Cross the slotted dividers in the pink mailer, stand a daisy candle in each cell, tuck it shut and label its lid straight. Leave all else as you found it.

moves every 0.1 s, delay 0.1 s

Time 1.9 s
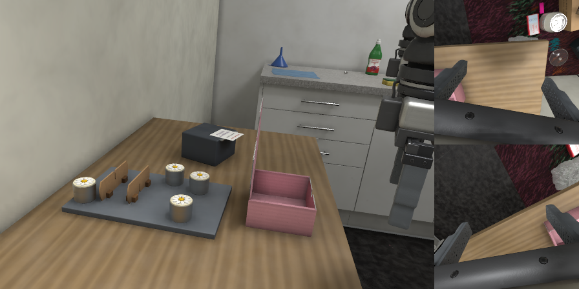C520 R601543429500600500456500410110e654499477 L559548344500600500456500410110e582504276

hold
L500493500
L500483500
L500478500
L500478500
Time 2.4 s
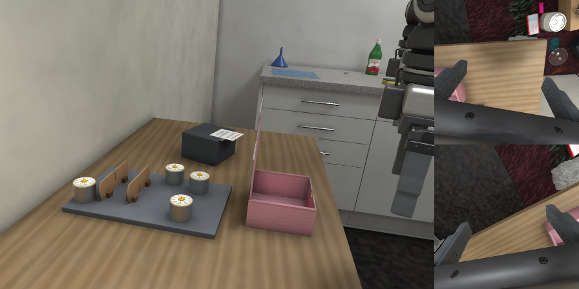C520 R601543429500600500456500410110e654499477 L559543344500600500456500410110e582503277

L500484500
hold
hold
hold
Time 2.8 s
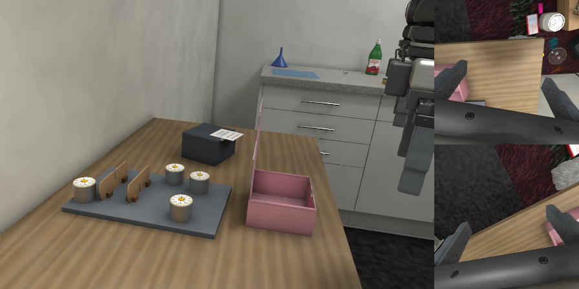C520 R601543429500600500456500410110e654499477 L559538344500600500456500410110e582500278

L500500500
R500499500 L500499500
R500494500e500494500 L500494500e501492500
R500486500e500486500 L500486500e501484500
R500481500e500481500 L500481500e500480500
R500482500e500481500 L500482500e500481500
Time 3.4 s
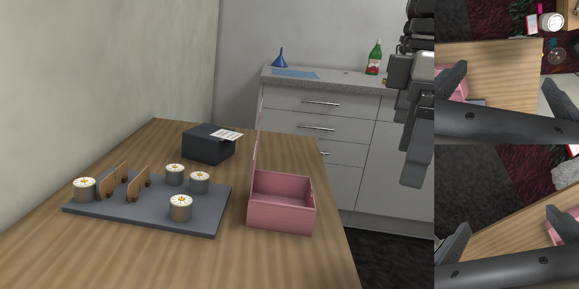C520 R601540429500600500456500410110e654496477 L559535344500600500456500410110e582497278

R500487500e500486500 L500487500e500486500
R500494500 L500494500
hold
hold
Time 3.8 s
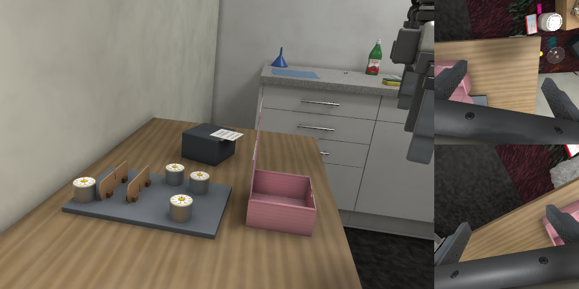C520 R601534429500600500456500410110e654491477 L559529344500600500456500410110e582491278

hold
hold
B504500505
B513500519
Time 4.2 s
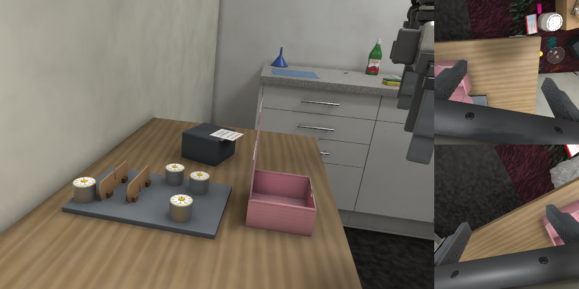C520 R600534429500600500456500410110e654491477 L559529344500600500456500410110e582491278

B526501537
R498501499 L498501499 B536502552
B542502560
R499500499 B542502561
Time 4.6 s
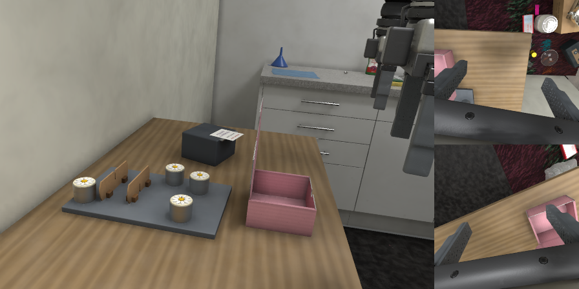C520 R582534424500600500467500406110e633491478 L551529334500600500467500406110e582491273

B538502555
B529501542
B517501525
R502499501 B506500507
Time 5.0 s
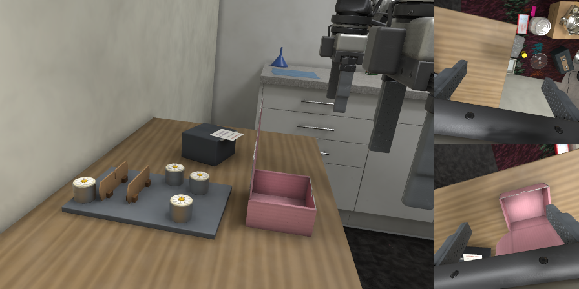C520 R559534415500600500481500402110e599491476 L542529321500600500482500402110e583491265

R502499501 L501499501 B502500491
B504500477
R500501501 B509500465
R500501501 L499501501 B514500454
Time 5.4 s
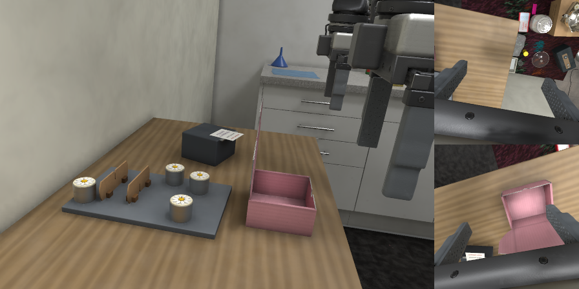C520 R559534419500600500478500403110e598491477 L539529326500600500478500402110e579491266

B517499444
B519499437
R500500501 L500500501 B520499431
B521499426
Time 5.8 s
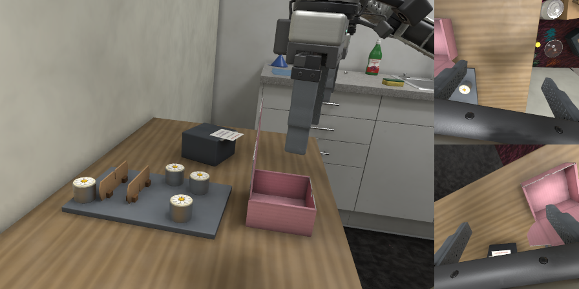C520 R562534436500600500461500408110e610491486 L525529349500600500461500408110e556491281

L500500501 B522498424
B522498425
B521498428
B519499433
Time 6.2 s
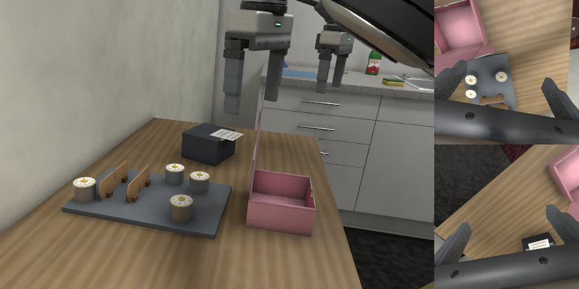C520 R570534458500600500441500419110e628491495 L514529381500600500441500419110e529491308

B517499440
B515499449
L500499499 B512500459
B508500471
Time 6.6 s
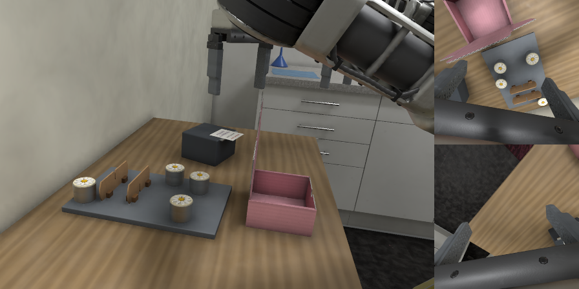C520 R579534472500600500428500431110e644491499 L511529406500600500428500431110e512491334

L500500498 B505500484
R499499499 L500500498
hold
hold
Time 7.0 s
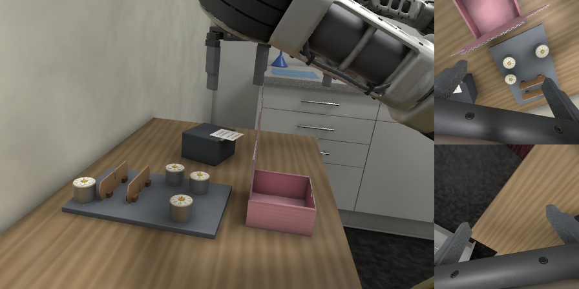C520 R582534475500600500425500434110e649491499 L511529412500600500425500434110e507491342

hold
hold
hold
L497503501500496500500
L493506502500492500494
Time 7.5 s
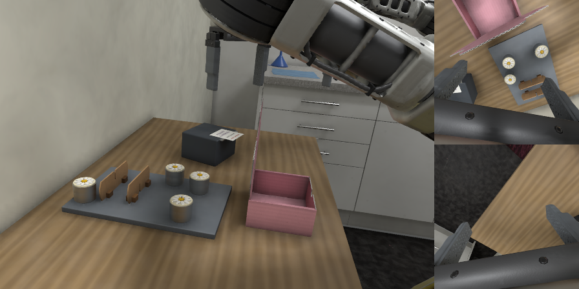C520 R582534475500600500425500434110e649491499 L511529411500600500425500434110e508491341

L488509502500488500500
L486510503500484500492
L484512504500482500500
L484513504500482500496
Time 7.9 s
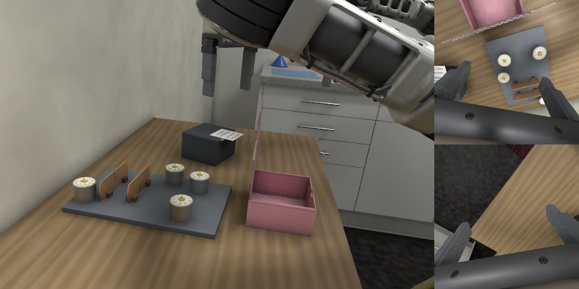C520 R582534475500600500425500434110e649491499 L506532412500600500438500422100e507493342

L484512504500481500500
L484512504500481500495
L484512504500482500500
L484512503500482501496e500500502
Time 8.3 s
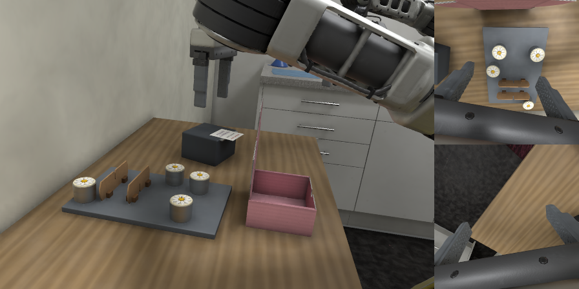C520 R582534475500600500425500434110e649491499 L499538414500600500463500407091e506495343

L484512503500482501500
L485511504500482500496
L485511504500482500500
L485511504501482500496
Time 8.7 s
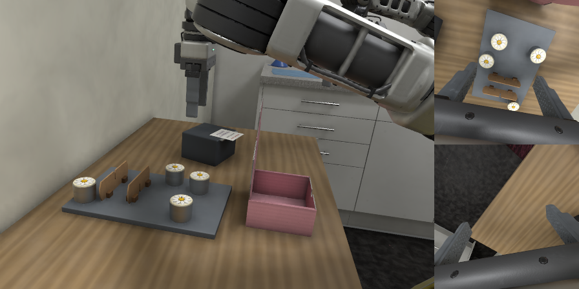C520 R582534475500600500425500434110e649491499 L492543415500600500490500401083e506495344

L485511503501481500500
L484511503500481500496
L485511504500482500500
L485511504500482500496
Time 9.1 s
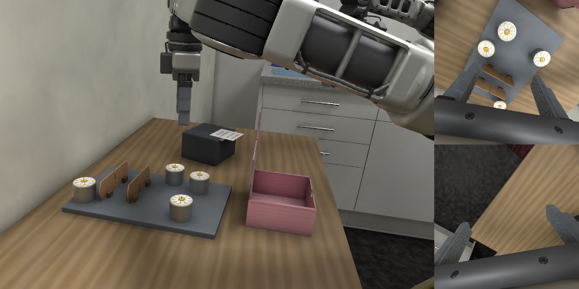C520 R582534475500600500425500434110e649491499 L485548416500600500518500402075e505497347

L485511503500482501500
L484512503500482501496e499500508
L482513504500482500500e499500510
L481513505500482500495
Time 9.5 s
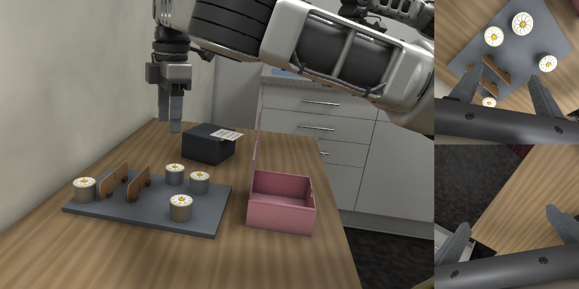C520 R582534475500600500425500434110e649491499 L479553417500600500544500410067e504498350

L481513504500482500500
L481513504500481500496
L482513504500481500500
L482513504500482501496
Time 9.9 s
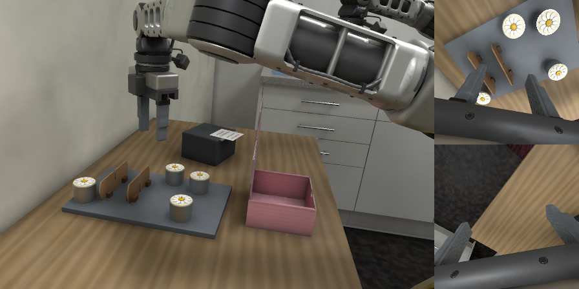C520 R582534475500600500425500434110e649491499 L470559419501600500568499427058e503500355

L482512504500482501500
L482511504500482500496
L482511504500482500500
L483511504500482501496
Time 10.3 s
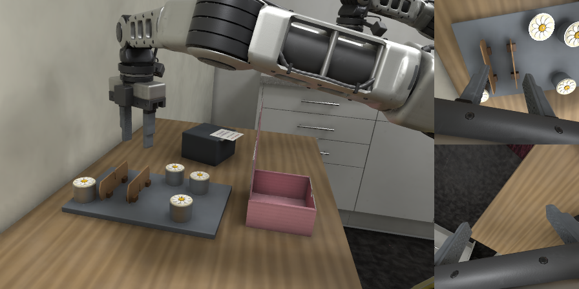C520 R582534475500600500425500434110e649491499 L462564420501600500586499448050e503502361

L484511504501482501500
L485510504501484500500
L488508503500488500500
L492505502500492500500
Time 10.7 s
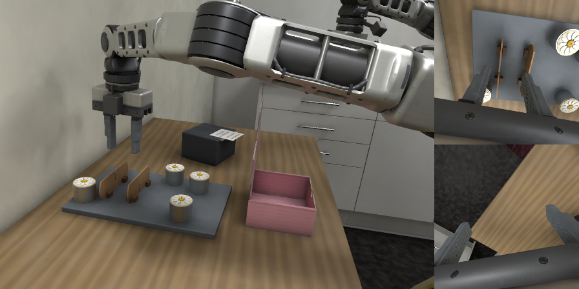C520 R582534475500600500425500434110e649491499 L455569421500600500596500473046e503506368

L496502501500496500500
hold
hold
L500500499500500501500
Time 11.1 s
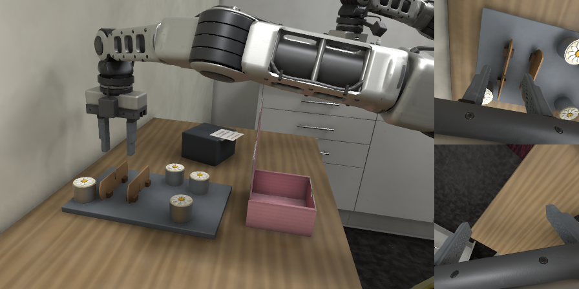C520 R582534475500600500425500434110e649491499 L453570422501600500598499480046e503508371

hold
hold
L498507495500500500485
L497514489500500500473
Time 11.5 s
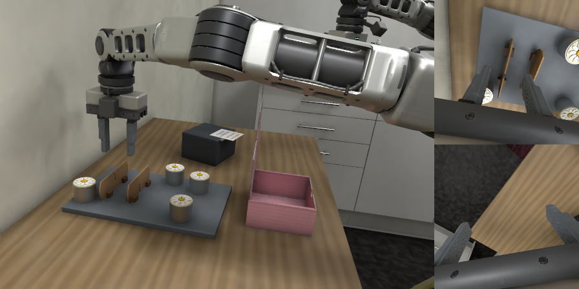C520 R582534475500600500425500434110e649491499 L453570421500600500598500480046e503507370

L497519487
L498521489
L499520494
L500516497
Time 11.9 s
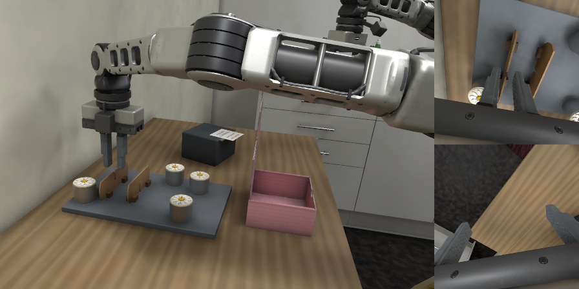C520 R582534475500600500425500434110e649491499 L452578417500600500598500480019e502510366

L500509500
hold
hold
hold
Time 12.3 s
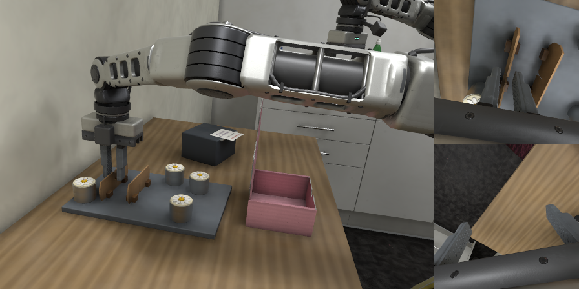C520 R582534475500600500425500434110e649491499 L452582416500600500598500480019e502512366

L500499500500500500497
hold
L500500500500500500497
hold
